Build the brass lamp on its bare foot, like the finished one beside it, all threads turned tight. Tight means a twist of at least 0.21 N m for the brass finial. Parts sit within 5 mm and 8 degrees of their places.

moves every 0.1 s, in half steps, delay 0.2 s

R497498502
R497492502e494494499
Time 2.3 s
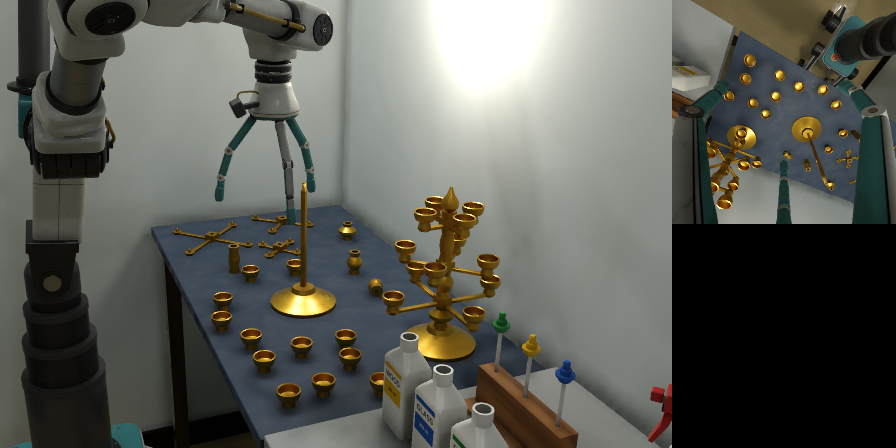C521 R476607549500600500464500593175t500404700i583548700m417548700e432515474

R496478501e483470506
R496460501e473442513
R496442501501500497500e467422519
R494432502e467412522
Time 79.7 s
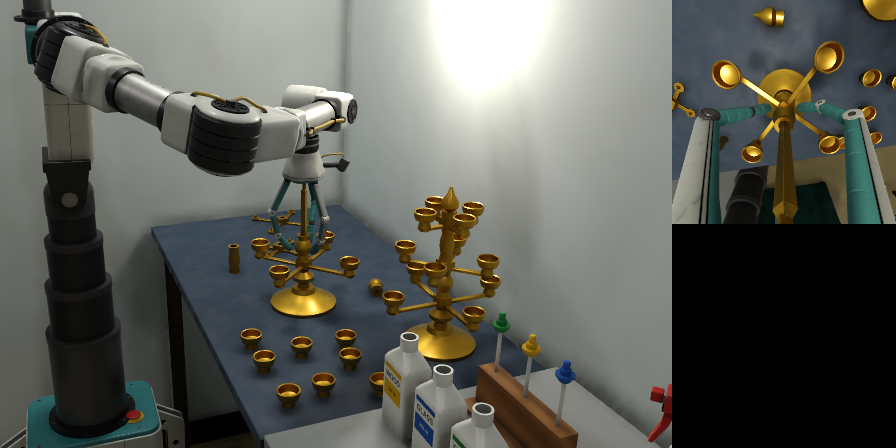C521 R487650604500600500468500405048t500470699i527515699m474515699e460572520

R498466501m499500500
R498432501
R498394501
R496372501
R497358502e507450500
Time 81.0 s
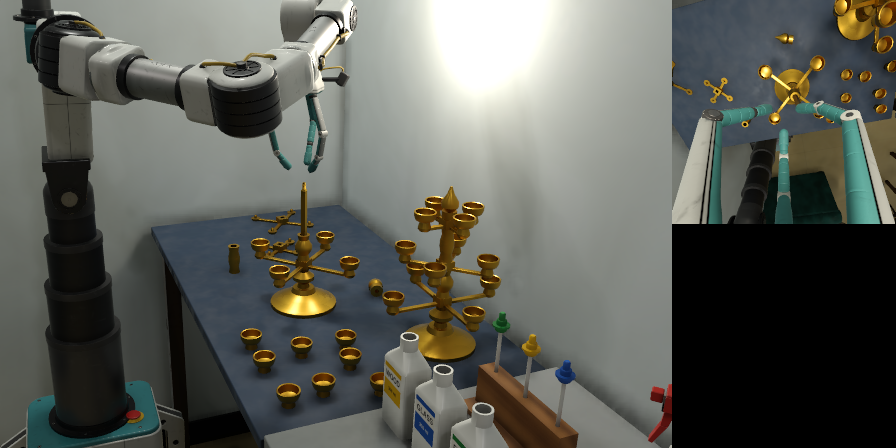C521 R485609615500600500468500405042t500473699i524514700m476514699e467559529

R471568650500508500500e542528626
R470574648502510499500e532532625
R471578646502512499500
R470580644502512499500
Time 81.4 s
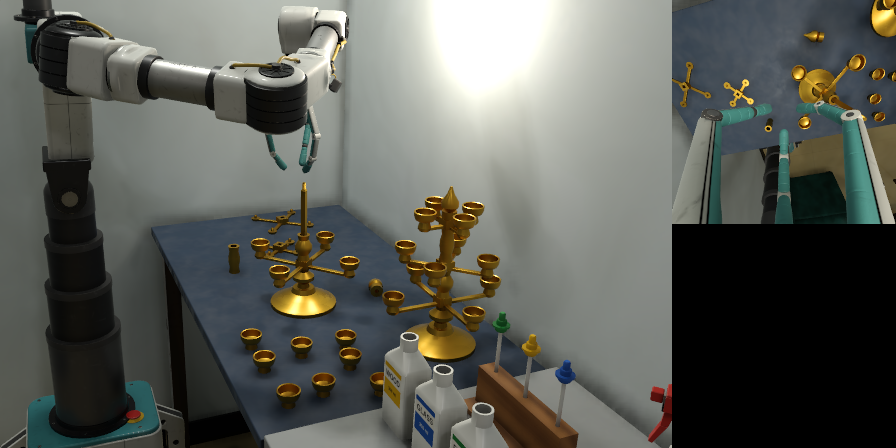C521 R481618638499600499466499406043t500472699i524514700m476514699e476563550

R471584643502512499500
R473586642502510499500
R473588642502510499500
R472588640502510499500
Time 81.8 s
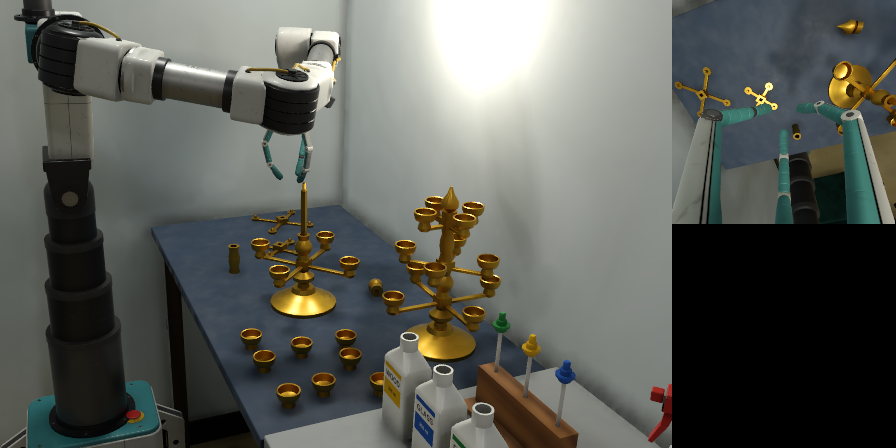C521 R477631661499600499460499408043t500472699i524514700m476514699e480568571

R471590638502512499500
R471590638502512499500
R473592637501512497500
R473590637501510497500
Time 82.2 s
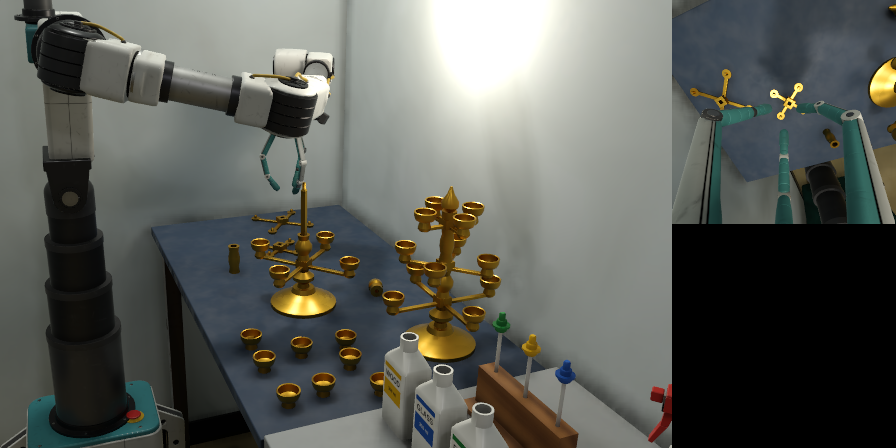C521 R474645683499600499455499411043t500472699i524514700m476514699e478575592

R473592637502510499500
R473592635
R474588629503504498500
R478578610
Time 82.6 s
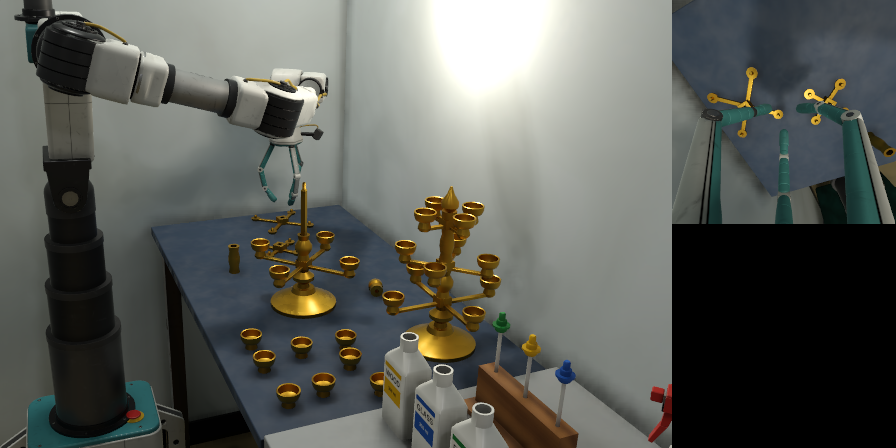C521 R470660705499600499450498414043t500472699i524514700m476514699e470581614

R482560586
R487538554
R494518528
hold
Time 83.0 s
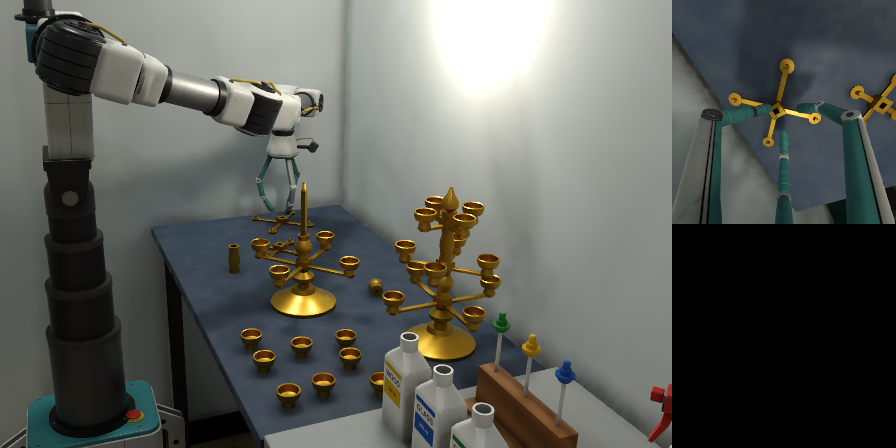C521 R467672722499600499449499414043t500472699i524514700m476514699e458585633

hold
hold
hold
R498520501
R498540501500498500500t500502500i497498500m502499500
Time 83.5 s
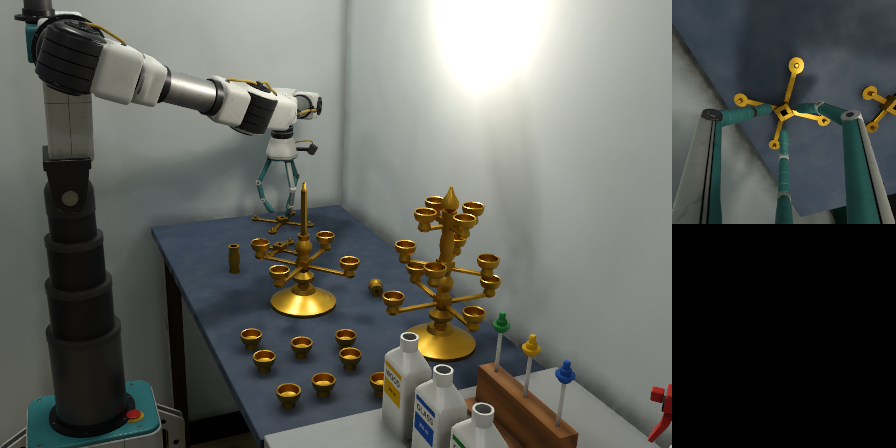C521 R467674724500600500449500414043t500472699i524514700m476514699e455586636

R497542502t500504500i495497500m504498500
R496528501t500504500m504498500
Rt500504500i495497500m504498500
R499504498t500504500m504498500
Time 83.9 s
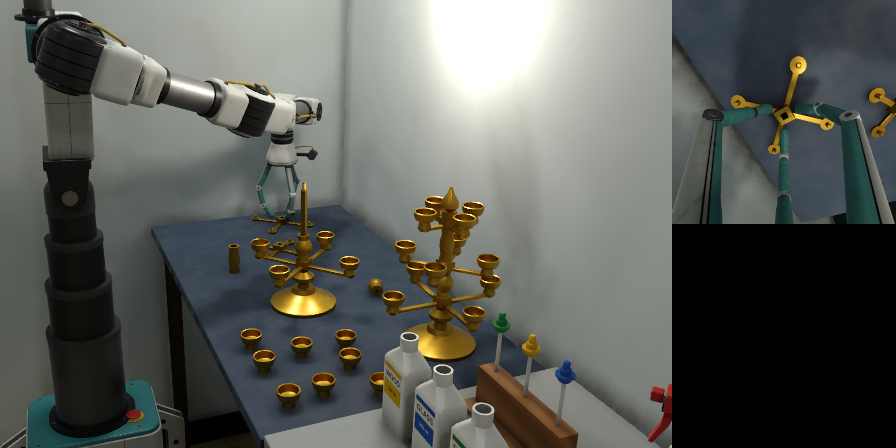C521 R467678724500600500449500414038t500474699i522512700m478513699e454587637

Ri496498499m503498499
Rt500507498i491495497m508495497
Rt500510497i487492495m513492496
R498488501t500510497i487492495m513492496
R498468501
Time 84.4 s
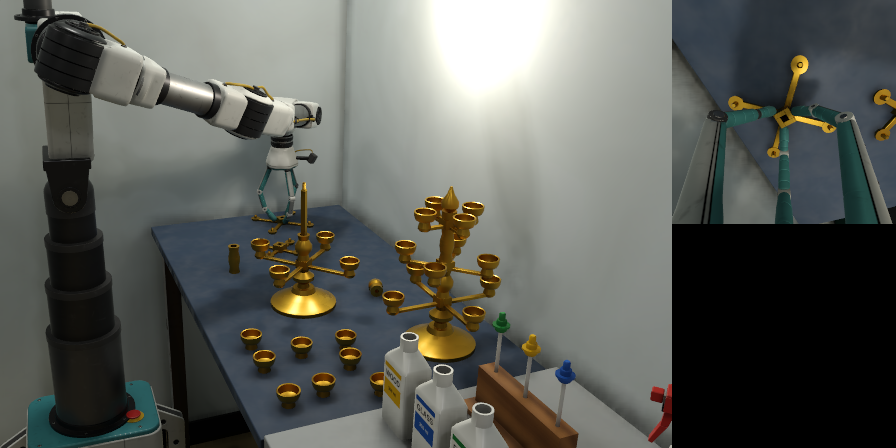C521 R467680724500600500450500414026t500480699i516509699m482510699e453588638

R498446501
R497430499
R497434499t500507498i491495497m510494497
R496454501t500508497i490494496m511493496
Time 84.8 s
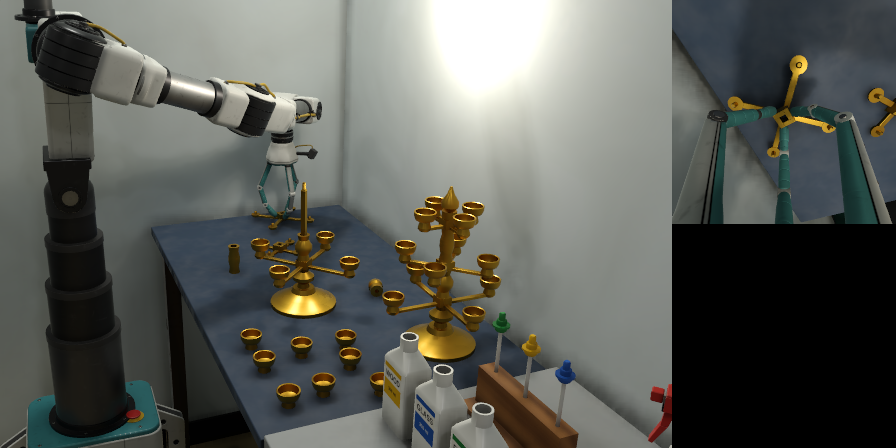C521 R467675724500600500449500414025t500480699i515509699m483510699e454587637

Rt500509497i489494496m512492496
hold
Rm512491496
hold
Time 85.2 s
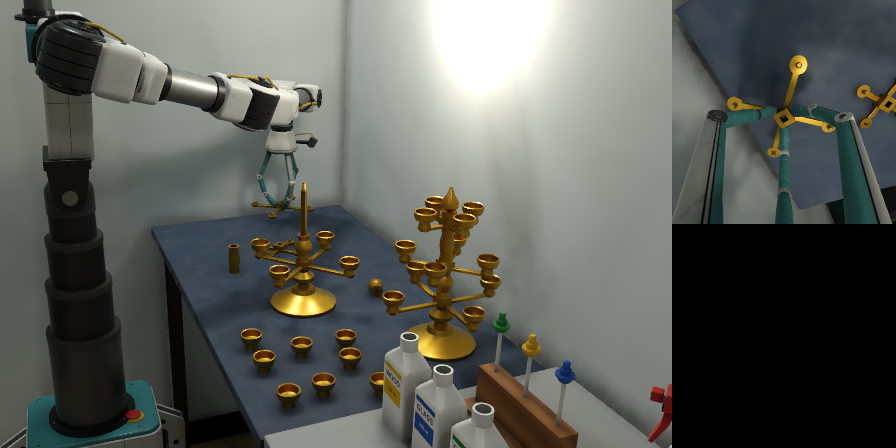C521 R467669724500600500449500414025t500481698i515509699m483510699e457583636

hold
R509472485500496500500
R521444467500492500500
R537414443500488500500
R544396421500484500500
